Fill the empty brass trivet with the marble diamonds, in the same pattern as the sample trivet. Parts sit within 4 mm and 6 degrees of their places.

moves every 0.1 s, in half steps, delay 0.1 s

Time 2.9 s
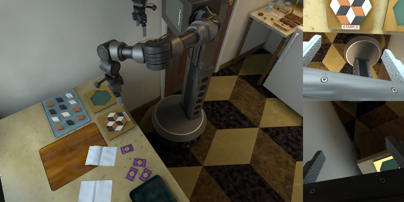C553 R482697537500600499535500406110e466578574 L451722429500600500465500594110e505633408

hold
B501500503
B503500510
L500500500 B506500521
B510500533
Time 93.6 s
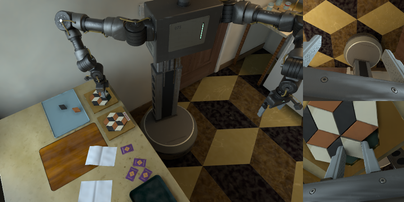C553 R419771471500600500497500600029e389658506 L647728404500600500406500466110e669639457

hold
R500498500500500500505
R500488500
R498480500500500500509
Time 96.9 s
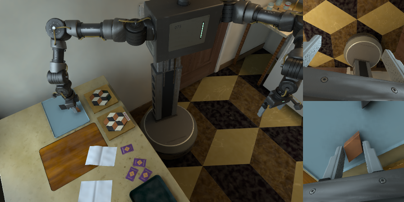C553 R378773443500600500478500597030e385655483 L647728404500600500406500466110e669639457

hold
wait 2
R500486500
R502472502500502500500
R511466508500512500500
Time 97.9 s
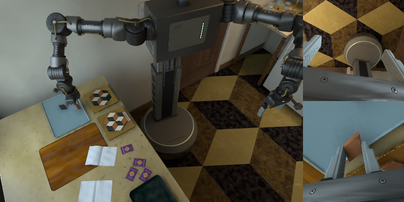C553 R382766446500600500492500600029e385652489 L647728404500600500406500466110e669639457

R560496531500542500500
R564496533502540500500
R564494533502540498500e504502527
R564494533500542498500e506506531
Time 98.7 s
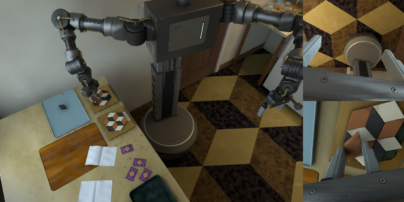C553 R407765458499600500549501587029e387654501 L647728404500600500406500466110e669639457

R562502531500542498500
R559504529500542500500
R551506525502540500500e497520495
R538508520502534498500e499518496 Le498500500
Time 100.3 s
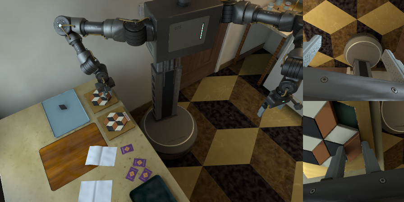C553 R426770467500600500585500553029e387662501 L647728404500600500406500466110e669639457

R500504502
hold
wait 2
R500500500500500500510
R500500500500500500506
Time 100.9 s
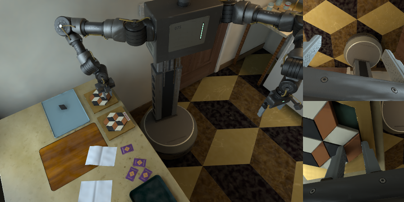C553 R426771468500600500585500553029e388663501 L647728404500600500406500466110e669639457

hold
hold
R500494500
R500484500500500500505
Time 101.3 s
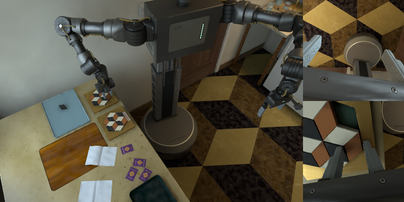C553 R426771468500600500585500552035e388663501 L647728404500600500406500466110e669639457

R492478497500498500509
R475484492
R451490487500496500500e501478518
R428492482500496500500e503478521
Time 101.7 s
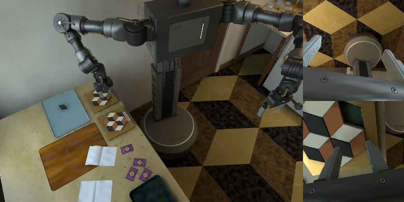C553 R421767466500600500584500554044e388658502 L647728404500600500406500466110e669639457

R410492477500494500500e504476515
R399494471500494500500e501478504
R393496469500494500500e500480500
R393498471e497488490
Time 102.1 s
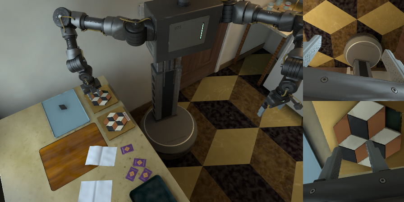C553 R403766462500600500582499557044e388654504 L647728404500600500406500466110e669639457

R391500470498496502500e496494483
R391500470500494502500e494498475
R391500470500494502500
R395504471500494500500
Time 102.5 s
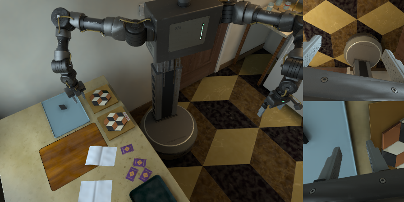C553 R381766456500600500580500560044e387653500 L647728404500600500406500466110e669639457

R397508471500494500500
R407506473500494502500
R424506479
R447508486500496502500
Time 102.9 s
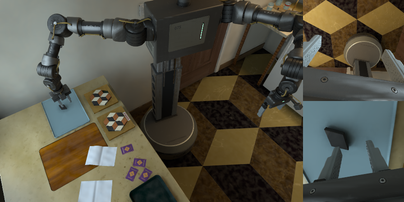C553 R360767450501600500577499563044e385654489 L647728404500600500406500466110e669639457

R469508493
R486504496
R496500499
hold
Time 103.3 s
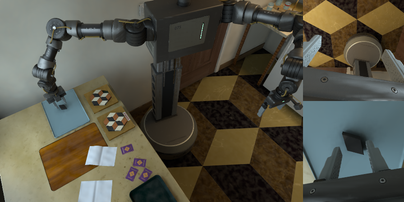C553 R354768449500600500577500564044e385656484 L647728404500600500406500466110e669639457

hold
R502512502
R502524502
R500522500
R500512500
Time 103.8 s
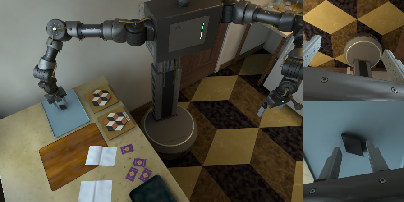C553 R355771449500600500577500564044e384658483 L647728404500600500406500466110e669639457

R500504500
hold
hold
R500500500500500500474
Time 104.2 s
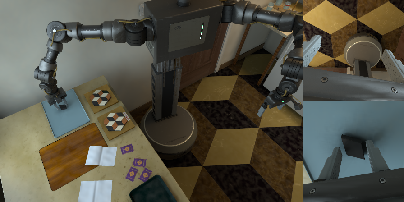C553 R355772449500600500577500564044e384659482 L647728404500600500406500466110e669639457

R500500500
hold
hold
hold
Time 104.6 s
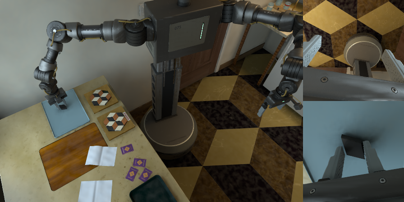C553 R354772449500600500577500564030e384659482 L647728404500600500406500466110e669639457

hold
hold
hold
R500486500
R504472503
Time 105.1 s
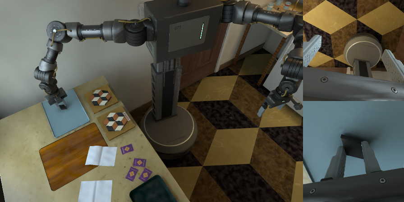C553 R355772449500600500577500564029e384659482 L647728404500600500406500466110e669639457

R517466508500502500500e501480533
R534470517500504500500
R555482528500504500500
R574492537500504500500
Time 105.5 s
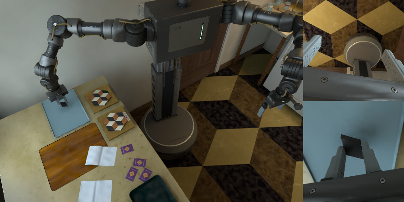C553 R359766451499600500578500563029e385655488 L647728404500600500406500466110e669639457

R589496543500506500500
R594494546500506498500
R596494548500504498500e516494561
R598494548500504498500
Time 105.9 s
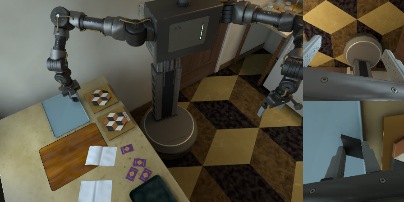C553 R377765460499600500580500560029e387651500 L647728404500600500406500466110e669639457

R600496547500506498500
R598498546500506500500
R596500546500506500500e516502545
R596502546e516514543
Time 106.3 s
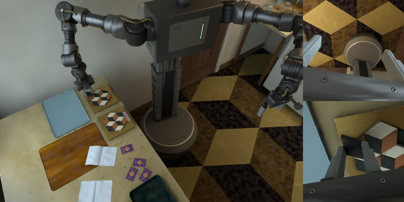C553 R398764469499600500582501557029e391650511 L647728404500600500406500466110e669639457

R589504543500504498500
R577504537500506498500
R559506529
R540508520
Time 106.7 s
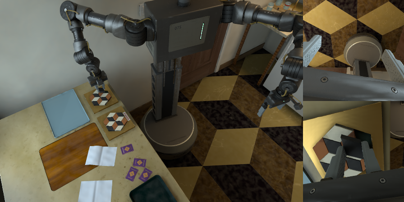C553 R417765478500600500584501554029e394654519 L647728404500600500406500466110e669639457

R519506509500502500500
R506502503
hold
hold
R500510500
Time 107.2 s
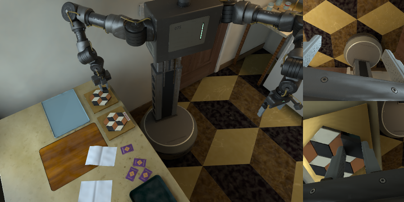C553 R419766479500600500585501553029e395655520 L647728404500600500406500466110e669639457

R500518500
R498520498
R499516496
R498512498
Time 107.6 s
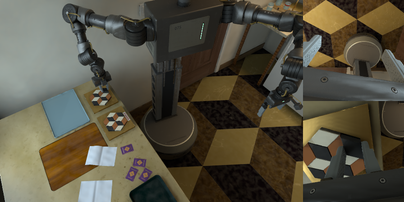C553 R419769479500600500585501553029e395658520 L647728404500600500406500466110e669639457

R500508500
hold
hold
hold
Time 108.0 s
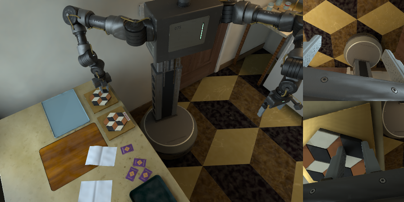C553 R419771479500600500585501553029e395660520 L647728404500600500406500466110e669639457

R500500500500500500510
R500500500500500500506
hold
hold
R500494500500500500504
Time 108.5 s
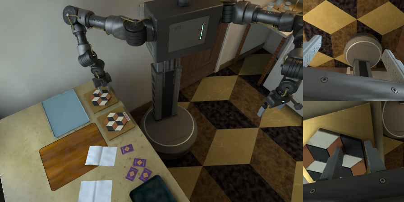C553 R419771479500600500585501553036e395660520 L647728404500600500406500466110e669639457

R500484500e500486500
R500472500500500500540e500476502
R496464501500500500540e497460493
R489446505500500500540e495418479
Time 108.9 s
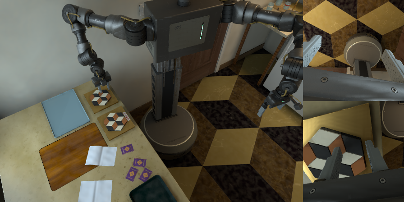C553 R419768479499600500585501553051e395657520 L647728404500600500406500466110e669639457

R481418507500500500540e499370462
R470402510500500500530e514342458
R460402514e531338456
R458420514e538368463
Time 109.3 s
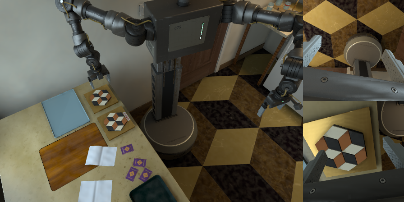C553 R415753480500600500585500553108e395634514 L647728404500600500406500466110e669639457

R464446513e531410470
R475474506e517454480
hold
R496498501
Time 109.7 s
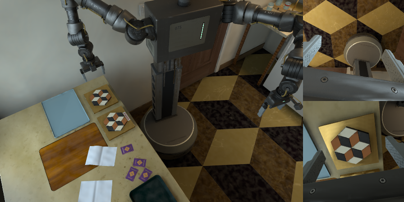C553 R408741483499600500585500553109e401613507 L647728404500600500406500466110e669639457

hold
hold
R502500500
hold
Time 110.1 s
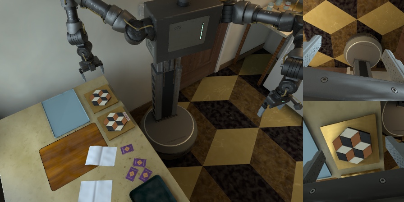C553 R407741483499600500585500553109e401613507 L647728404500600500406500466110e669639457

hold
hold
hold
hold
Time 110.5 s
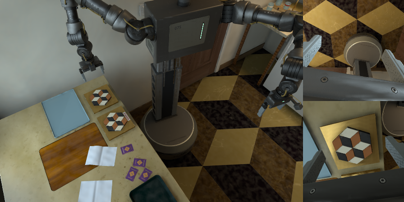C553 R408741483499600500585501553109e401613507 L647728404500600500406500466110e669639457

hold
hold
hold
hold
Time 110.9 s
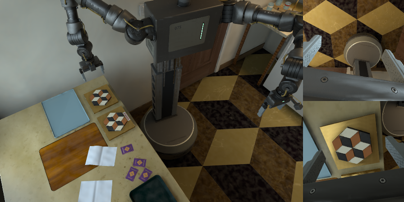C553 R408741483499600500585501553109e401613507 L647728404500600500406500466110e669639457

hold
R500500500
hold
hold
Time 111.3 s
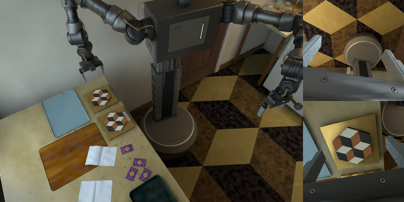C553 R408741483499600500585501553109e401613507 L647728404500600500406500466110e669639457

done
